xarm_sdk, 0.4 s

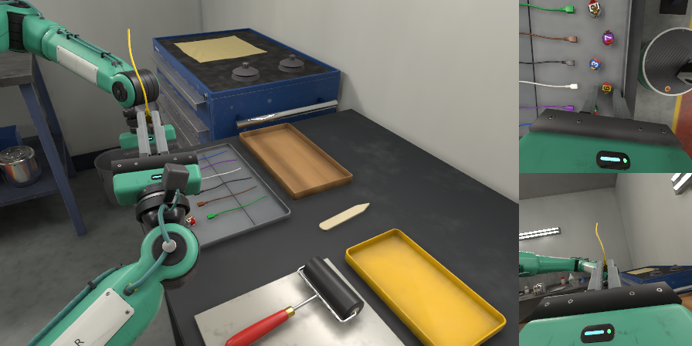R 492 303 248, -34 81 48, 91 41 -5, 9. L 425 449 20, 17 -24 -96, -90 -43 -5, 28. Camera 695 -151 483, -6 82 -57, 100 9 2
right.set_servo_cartesian([491.9, 302.7, 247.7, -5.5, -61.0, -60.8])
right.set_gripper_position(68)
left.set_servo_cartesian([424.8, 448.9, 20.2, -177.0, -16.8, -65.2])
left.set_gripper_position(219)

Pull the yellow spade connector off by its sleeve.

right.set_servo_cartesian([492.0, 302.7, 247.7, -5.5, -61.0, -60.8])
right.set_gripper_position(0)
left.set_servo_cartesian([423.3, 450.4, 54.5, -176.9, -17.9, -65.2])
